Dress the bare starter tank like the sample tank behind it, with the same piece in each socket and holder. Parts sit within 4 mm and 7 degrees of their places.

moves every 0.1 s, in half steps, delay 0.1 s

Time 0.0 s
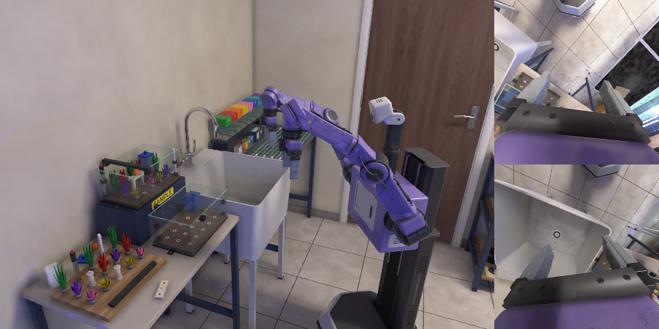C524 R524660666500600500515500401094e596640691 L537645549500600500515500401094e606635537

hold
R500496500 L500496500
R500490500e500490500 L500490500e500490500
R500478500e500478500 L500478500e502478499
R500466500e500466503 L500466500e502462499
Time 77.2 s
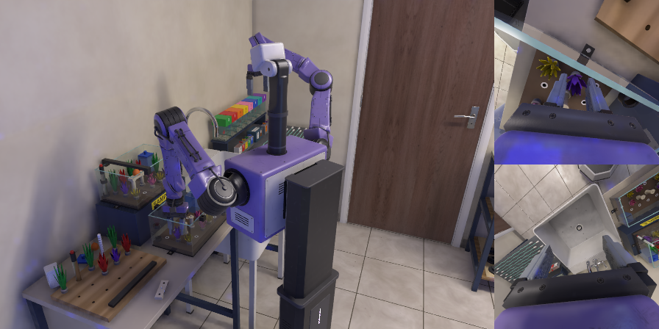C524 R511602672500600500429500430094e574583629 L425724570499599489401500510037e437594539

L502500499500500500510
L502500499500500500507
hold
L500500500
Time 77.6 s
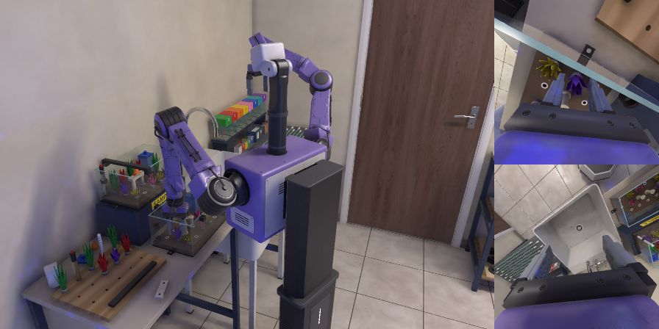C524 R511602672500600500429500430094e574583629 L426724570499599489401500510044e437594539

L500496500
L500470500
L498436501500498500500
L496400498500492500500
L492378493497482500500
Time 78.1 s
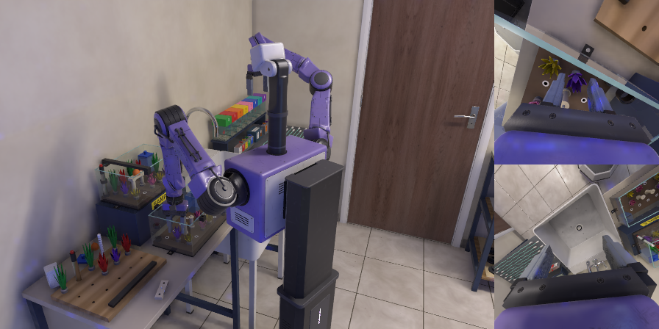C524 R511602672500600500429500430094e573583629 L425720570499599490400500510044e438591536

L482372486497470500500
L474380479496460498500
L464400472496452498500
L457420470496450498500e510472447
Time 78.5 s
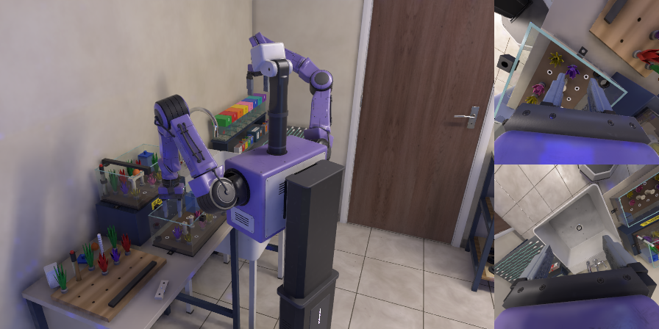C524 R511602672500600500429500430094e573583629 L423699568500599489400500496044e442580524

L453440468494450499500e503484460
L449456466494450499500e498490471
L448468464494450499500
L448476464496450498500
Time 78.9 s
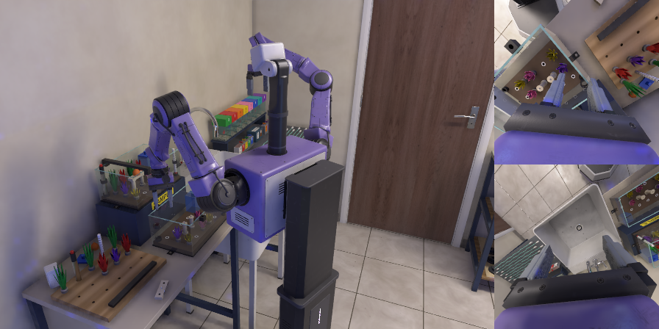C524 R511602672500600500429500430094e574583629 L415687562505599487407500464044e443576516

L448486464496450498500
L447492463496450498503
L447500463496450498500
L445504464496450498500
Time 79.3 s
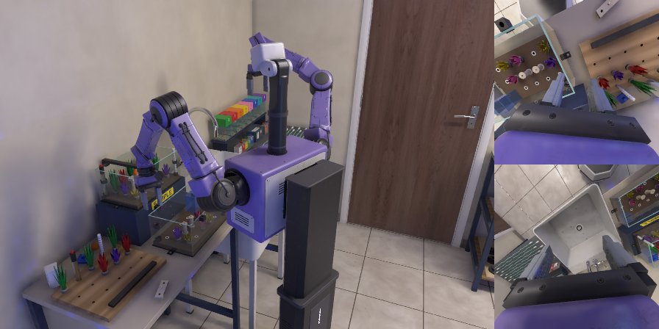C524 R511602672500600500429500430094e574583629 L407685557510599487419500442047e442576514

L445510464498450497500
L445514464498450497500
L445520464498450497500
L446524466498450497500
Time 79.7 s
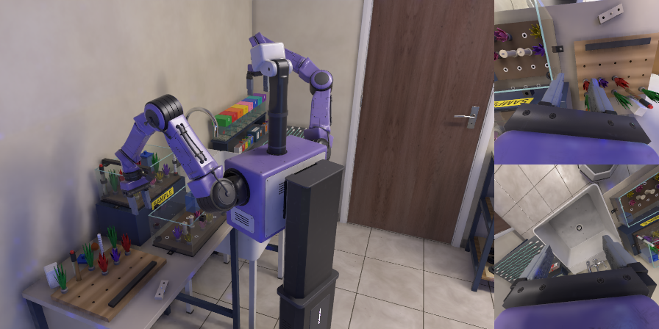C524 R511602672500600500429500430094e574583629 L397686550516598489442500419047e436580514

L446530466498450497500
L446534466498450497500
L446538466498452497500
L447544467498452497500
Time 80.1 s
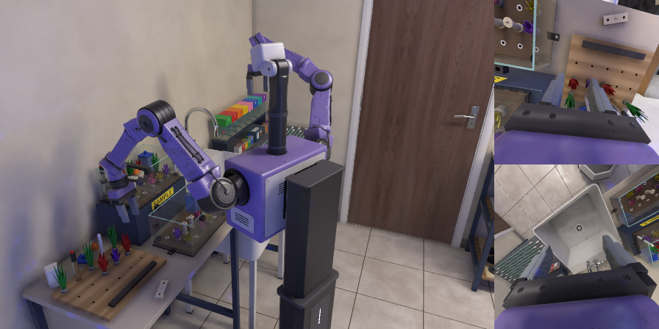C524 R511602672500600500429500430094e574583629 L389691546520598492464500407047e431583514

L450550468500450497500
L451558469500450497500
L455568471500450497500
L459578476500452497500
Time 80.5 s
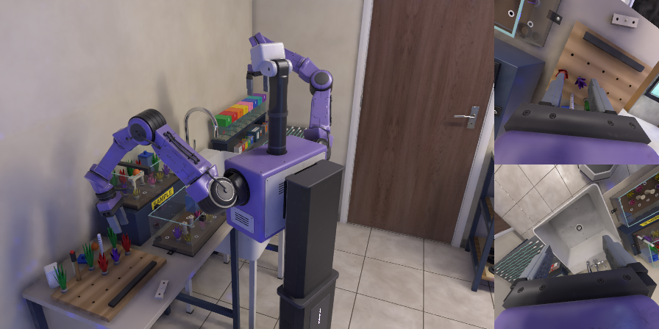C524 R511602672500600500429500430094e574583629 L379700540524597499496500400047e422592514

L468580481500458497500
L479574489500468500500
L490550493500480500500
L498526497
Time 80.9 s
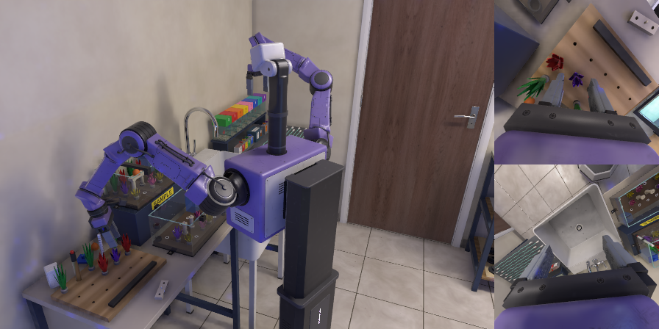C524 R511602672500600500429500430094e574583629 L374713537526597504519499402047e416601514

hold
hold
hold
hold
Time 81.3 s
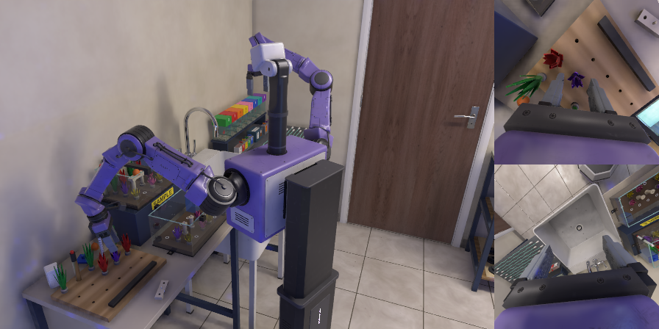C524 R511602672500600500429500430094e574583629 L374715536525597505521500402047e415602514

L498512501
L498526501
L500540500
L500546500
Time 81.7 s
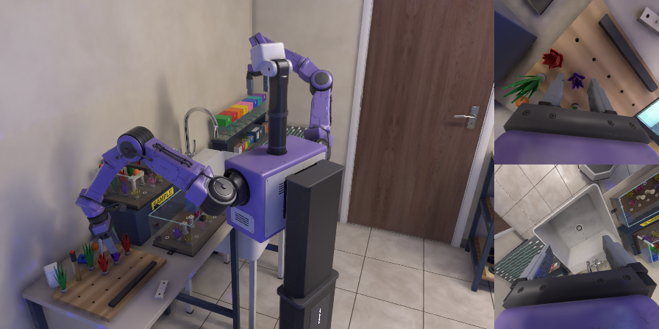C524 R511602672500600500429500430094e574583629 L374718537525597505521500402047e414604514

L500544500
L500536500
L500522500
hold
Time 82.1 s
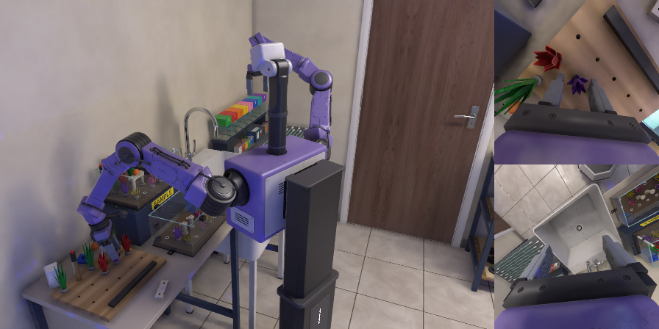C524 R511602672500600500429500430094e574583629 L374724537526597505521500402047e412608515

hold
hold
L502500499500500500486
hold
hold
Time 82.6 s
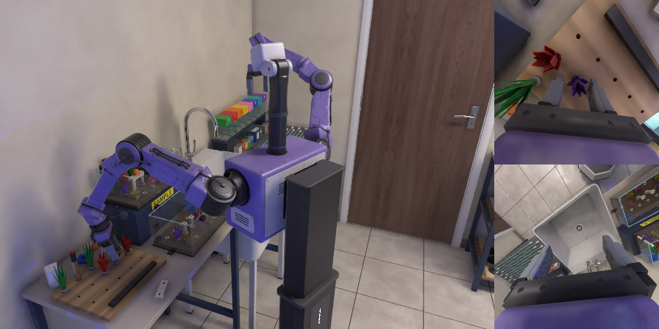C524 R511602672500600500429500430094e574583629 L374725537525597505521500402037e412609515

L500500500
L500494500
L500470500
L501438502
L509402506
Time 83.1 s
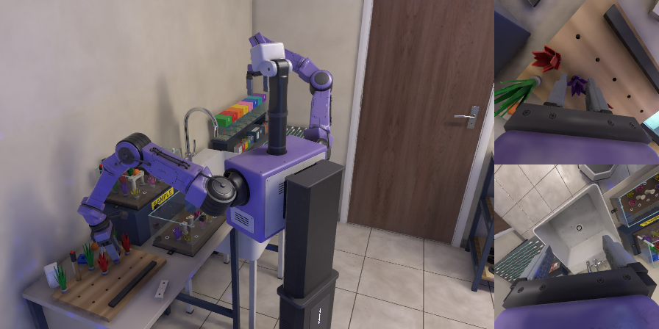C524 R511602672500600500429500430094e574583629 L374722537525597505521500402037e414606515

L522378509
L541370517
L558374524
L578390536
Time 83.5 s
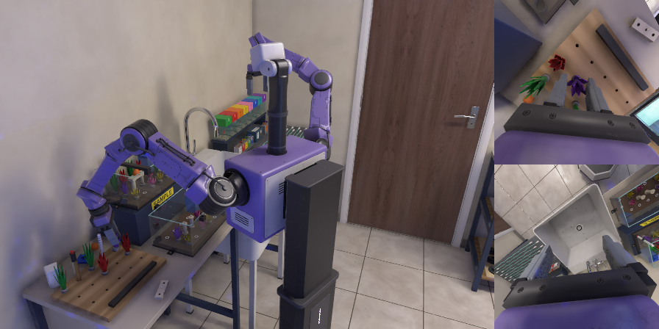C524 R511602672500600500429500430094e573583629 L377706538525597505521500402037e420595513

L593406547
L606424557
L614442567
L618460573
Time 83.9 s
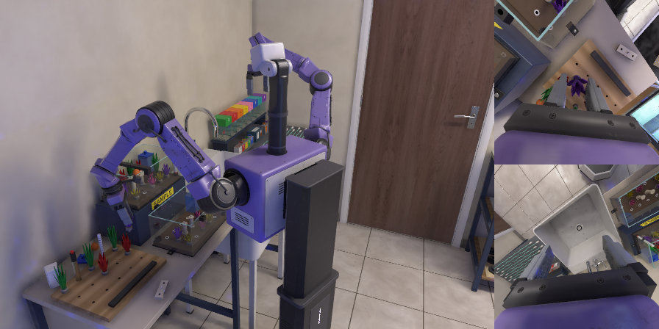C524 R511602672500600500429500430094e573583629 L393688546525597505521500402037e437579514

L619474578
L617488584502498499500
L615498588
L614508594
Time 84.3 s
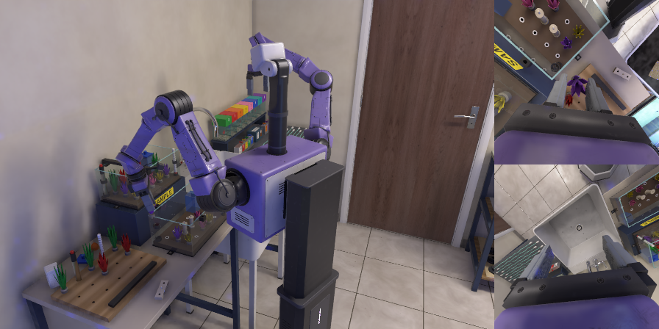C524 R511602672500600500429500430094e573583629 L410684557525597505521499402037e446575517

L611518597
L608526599
L605532601
L599540603
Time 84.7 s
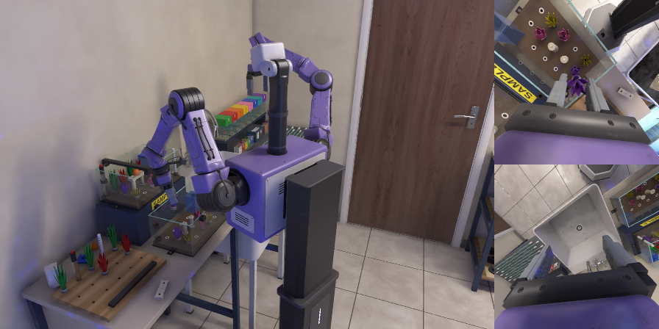C524 R511602672500600500429500430094e574583629 L430686575524597505522499402037e456575527

L594546604e512534566
L590554605e500544566
L587558605e484552565
L583566605e472564566
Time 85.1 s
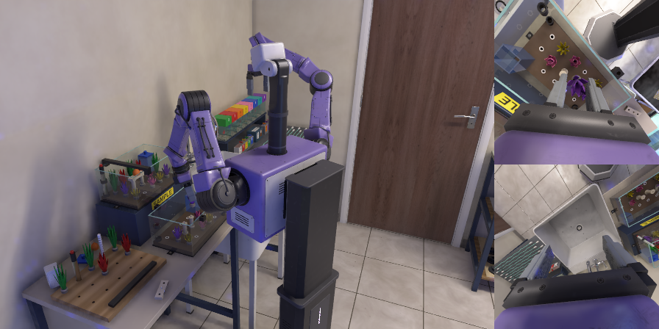C524 R511602672500600500429500430094e574583629 L443693590524597505522499402037e458580535

L575574606e466576568
L566586600503500498500e463590571
L556594590e464598568
L541592567e463594553
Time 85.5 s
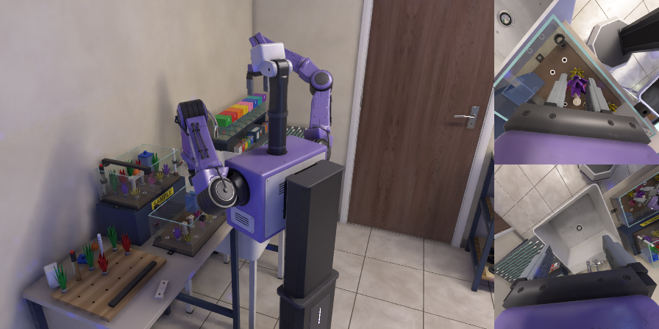C524 R511602672500600500429500430094e573583629 L457706608525597504521499402037e452595549

L527582545e470580540
L515556524
hold
L502510503
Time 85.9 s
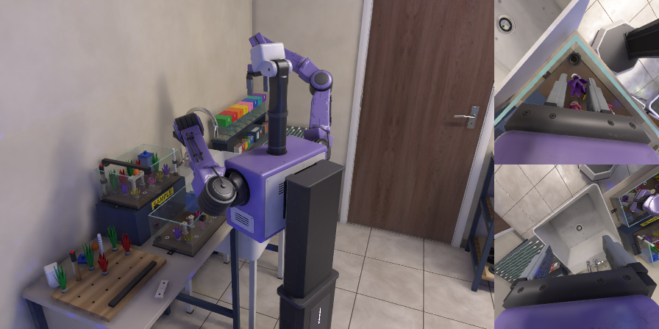C524 R511602672500600500429500430094e573583629 L461719616525597505522500402037e448606555

L502502499500500500500
hold
L500500500
hold
L500502500
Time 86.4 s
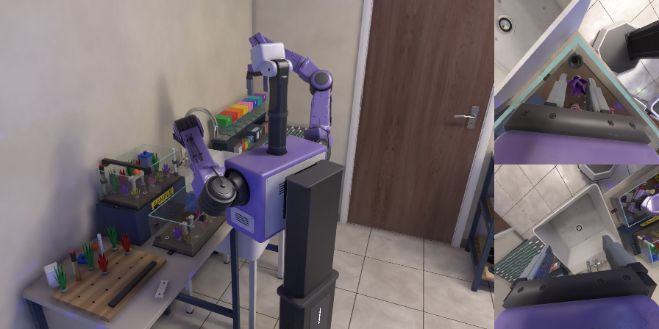C524 R511602672500600500429500430094e573583629 L461719616525597506522500402037e448606555

L500506500
L500510500
L500514500
L500514500
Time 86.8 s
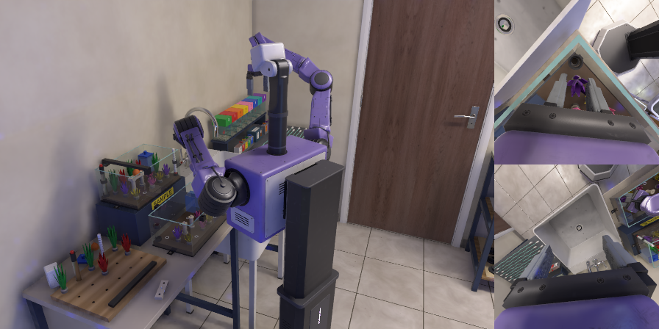C524 R511602672500600500429500430094e573583629 L461721616526597505522500402037e448607555

L498514501
L500514500
L500512500e491512502
L499510498e490510500
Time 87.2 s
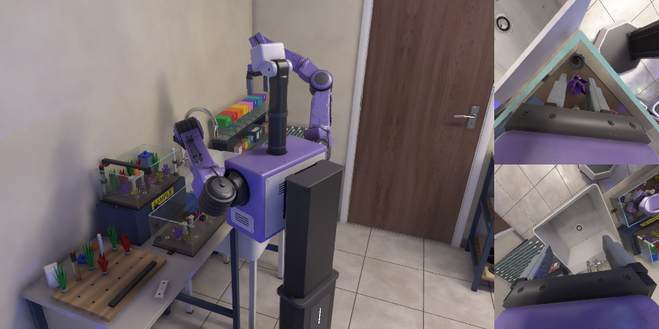C524 R511602672500600500429500430094e573583629 L461723616525597505522500402037e448609556

hold
hold
hold
hold
L502500499500500500510
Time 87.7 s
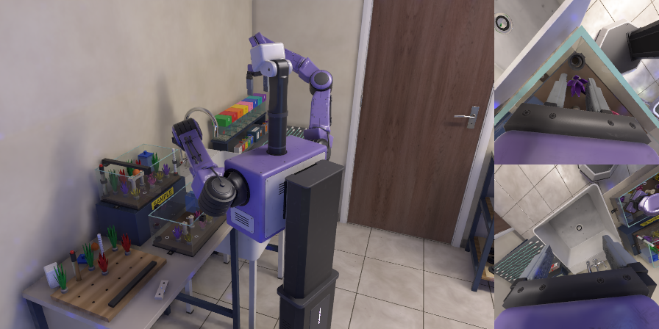C524 R511602672500600500429500430094e573583629 L461724616525597506522500402037e447609556

L502500499500500500507
hold
L500500500
L500484500
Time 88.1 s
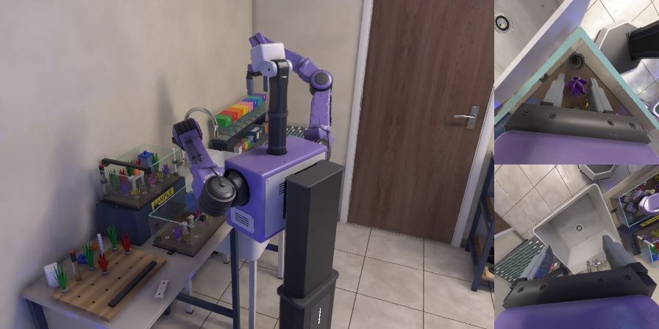C524 R511602672500600500429500430094e573583629 L461724616525597506522500402044e447609556

L497456500
L490424490498502501500
L477400473500504503500
L460394450500506503503
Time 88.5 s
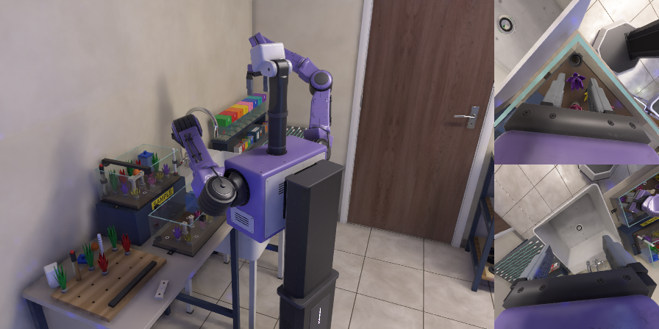C524 R511602672500600500429500430094e573583629 L460714615525597505521500402044e447602552

L446400428500508503500
L435416411498508504507
L429434396498510504500e469434406
L429448386498508504508e468444401
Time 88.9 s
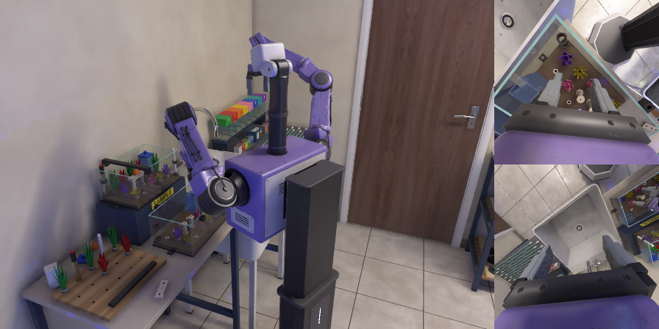C524 R511602672500600500429500430094e573583629 L450699602523597504517501401054e444588538

L431460379498510504500
L434470374498510504508
L436478370498510504500
L441486366496510505509
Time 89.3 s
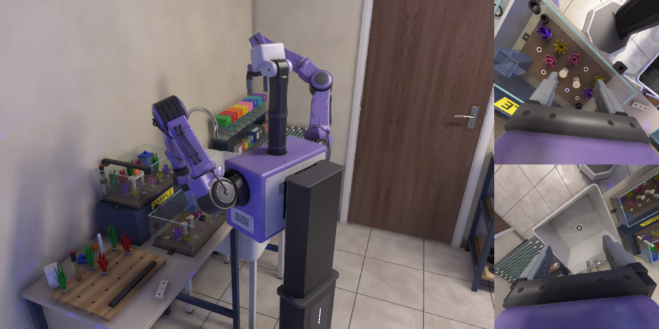C524 R511602672500600500429500430094e573583629 L438693582520598503511501401070e439581521

L446494366496508505500
L450502362496508505508e492480403
L455510361498508504500
L461518359498510504507
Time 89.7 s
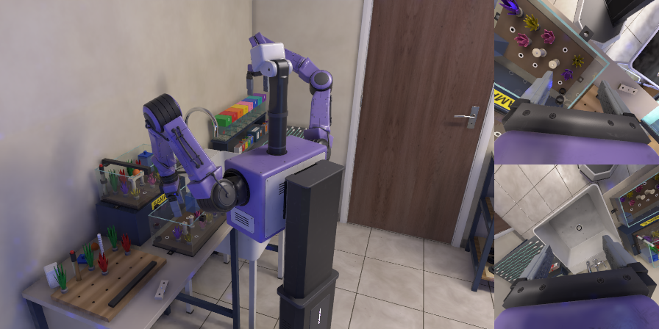C524 R511602672500600500429500430094e573583629 L431692562518598502507501400087e439577509

L466526360498510504500
L469534360498510504500
L472542363496508505500
L470550367498508507500e493510445
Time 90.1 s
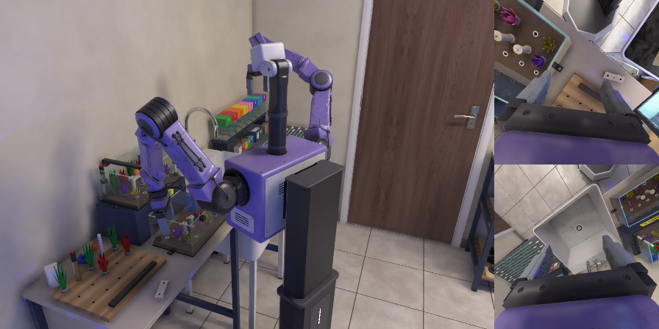C524 R511602672500600500429500430094e573583629 L425696539516599501502501400094e438576494

L466560373498508507500e483516455
L468574379499510506500
L476586385498508504500
L491598396498508504500
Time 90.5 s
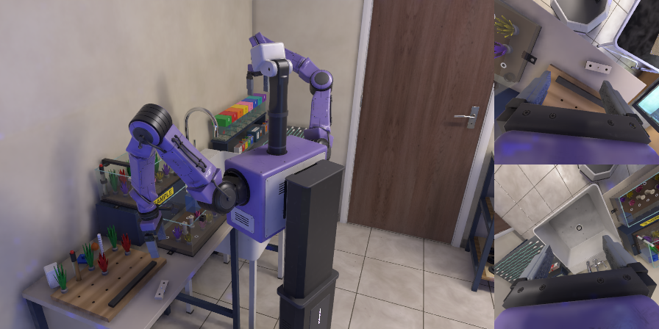C524 R511602672500600500429500430094e574583629 L419709517513599501496501400094e434580484

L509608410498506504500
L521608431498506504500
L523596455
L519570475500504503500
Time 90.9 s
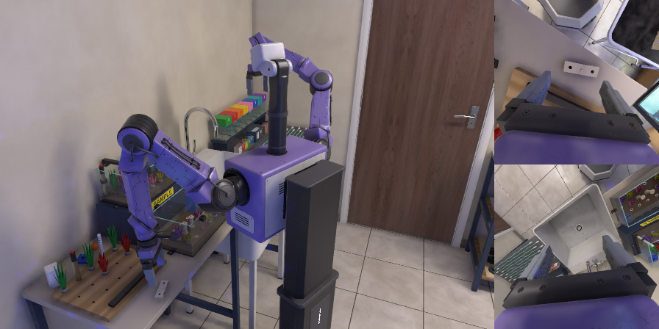C524 R511602672500600500429500430094e574583629 L421726505512599500493500400094e422589492

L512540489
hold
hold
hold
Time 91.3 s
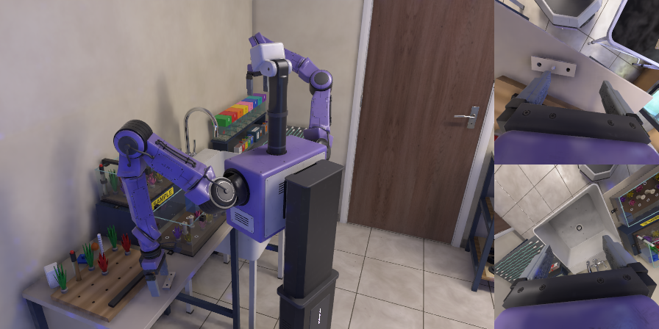C524 R511602672500600500429500430094e574583629 L423731503511599500492500400094e419593498

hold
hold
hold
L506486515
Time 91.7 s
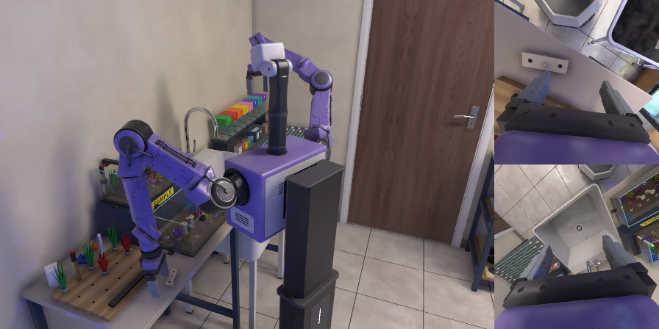C524 R511602672500600500429500430094e574583629 L423731503511599500492500400094e419593498

L514476535
L524478562498502501500
L533490580
L532510576
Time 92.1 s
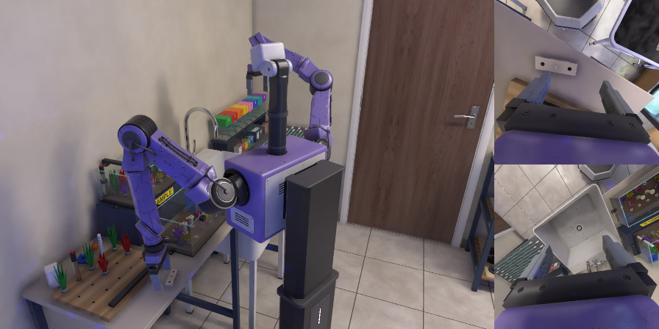C524 R511602671500600500429500430094e573583629 L425728509510599499492500400094e421590501

L526522558
L515522534
hold
L502504503
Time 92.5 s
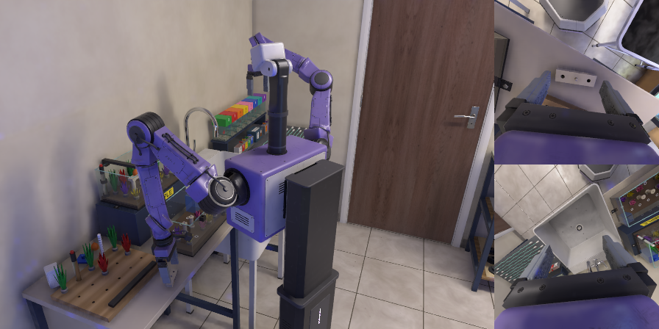C524 R511602672500600500429500430094e574583629 L429731519510599498491499400094e423592516

hold
hold
hold
L500514500
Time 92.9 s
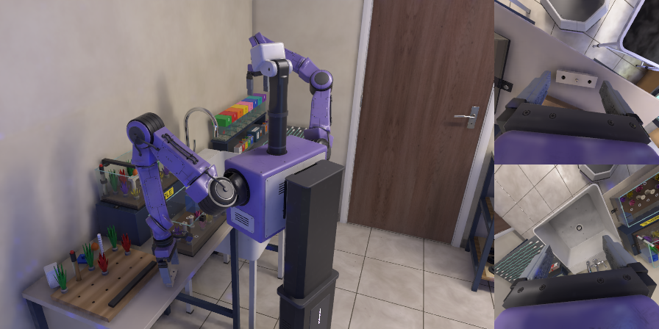C524 R511602672500600500429500430094e574583629 L429731519510599499491499400094e423593516

L500526497
L500534497
L500532500
L500522500
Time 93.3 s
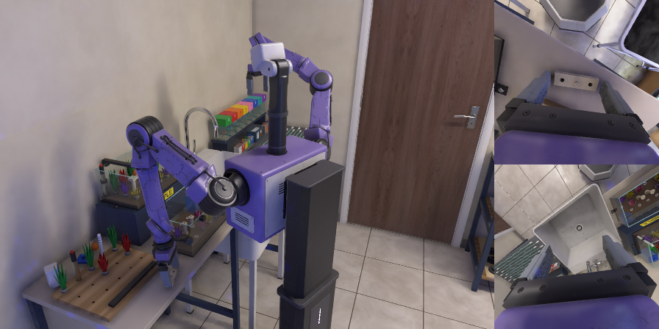C524 R511602672500600500429500430094e574583629 L429736518510599499491499400094e421597520

hold
hold
hold
L500500500502500499485
hold
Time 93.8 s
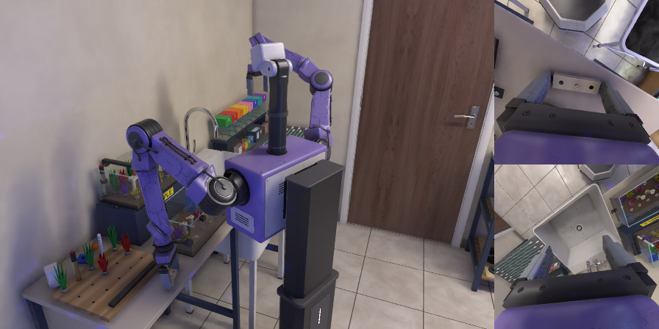C524 R511602672500600500429500430094e574583629 L429737519510599499491500400094e420599521

hold
hold
L498496501
L491476504
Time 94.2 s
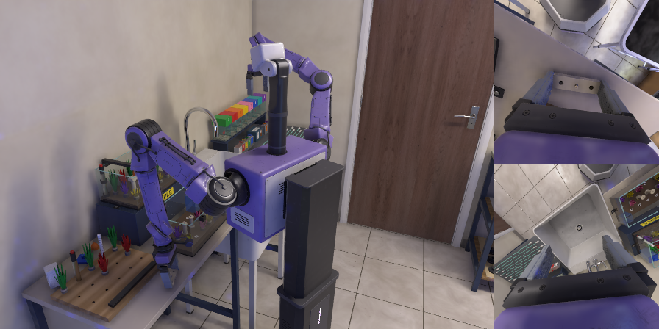C524 R511602672500600500429500430094e574583629 L429737519511599499491500400083e420599520

L482450509
L470420520500502500500e529430410
L463398531500504500500e541424389
L467386543500506500500e549428390
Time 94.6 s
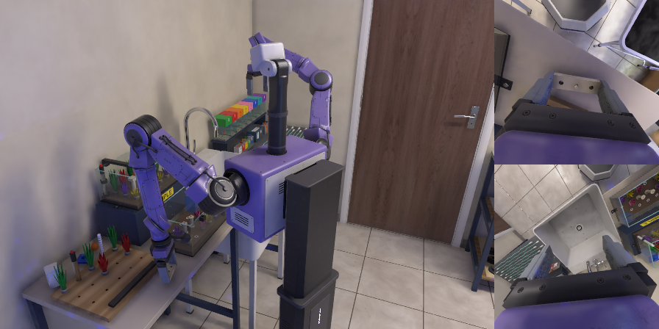C524 R511602672500600500429500430094e573583629 L426728521511599499491500400083e424589508

L474382552499508498500e556438405
L487384562499510498500e557450429
L496388574499512498500e554460452
L497400588500512500500e537474479
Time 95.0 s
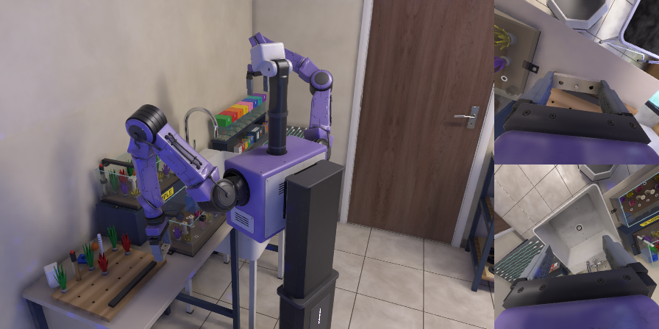C524 R511602671500600500429500430094e573583629 L422712528511599499487500401083e431581496

L493414600500512500500e519486505
L491432614500512500500e501498532
L496448624502514499500
L504466630502516499500
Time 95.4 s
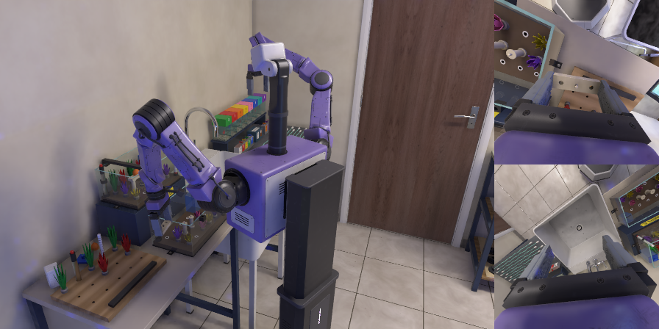C524 R511602671500600500429500430094e574583629 L421695546510599497479499402083e435578498

L515480632502516499500
L526500631502516499500
L537516628502514499500
L545538619502514499500
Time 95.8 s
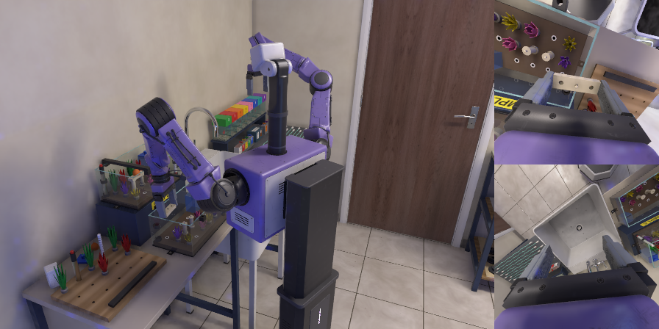C524 R511602672500600500429500430094e574583629 L423692567510599496470499405083e434581513

L552558608503514500500e500548606
L551582590503512500500e499558601
L546596571503510500500e499564594
L534596545503508500500e498560577
